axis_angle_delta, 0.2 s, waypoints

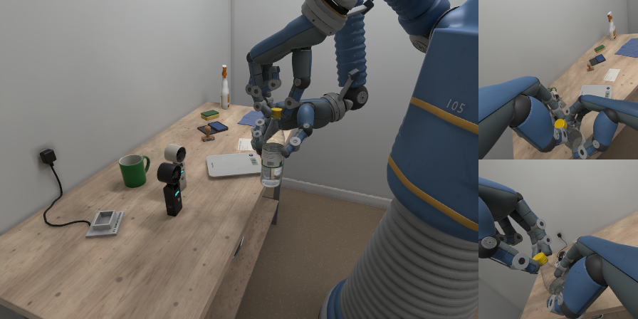R 627 -17 1158, 54 73 -42, 80 -60 0, 51, tips 28 35 198, 36 111 199, 7 112 199, -22 107 193. L 625 -19 1263, 0 1 -100, -75 66 1, 19, tips 33 -52 197, 41 -100 200, 11 -93 198, -18 -68 90. Camera 798 616 1486, -11 -86 -50, -99 12 1

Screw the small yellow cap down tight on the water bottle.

right position: -0.1 -0.1 0.0; rotation: -0.11 -0.02 0.99 1.0; gripper: 3.6; thumb: -0.1 1.8 -0.4; index: 0.0 -1.1 -0.2; middle: 0.0 -0.5 -0.1; ring: 0.0 -0.1 0.0
left position: 0.1 -0.1 0.0; rotation: -0.08 -0.01 -1.00 14.6; gripper: 0.2; thumb: -0.5 -2.9 -1.0; index: -0.2 1.7 -0.5; middle: 0.0 1.0 -0.5; ring: 0.0 -0.1 -0.1
